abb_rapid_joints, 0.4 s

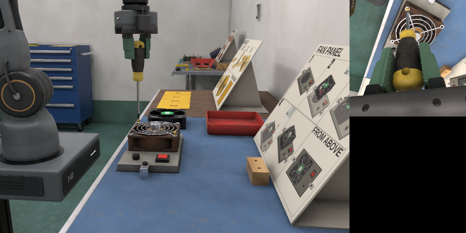R joints -12 -17 118 -1 79 -116, 336 56 237, 1 -2 -100, 79 61 0, 31. Torso joints 398. Base. Camera 503 -768 288, -8 97 -25, 100 9 1
MoveAbsJ [-12.1,-17.1,117.9,-1.1,78.9,-115.7], vmax, fine, tool0;
g_MoveTo 31.3;
Set_torso [398.5];
Set_base [0.0,0.0,0.0];

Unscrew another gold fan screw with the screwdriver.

MoveAbsJ [-12.1,-16.8,117.5,-1.1,79.5,-84.4], vmax, fine, tool0;
g_MoveTo 21.7;
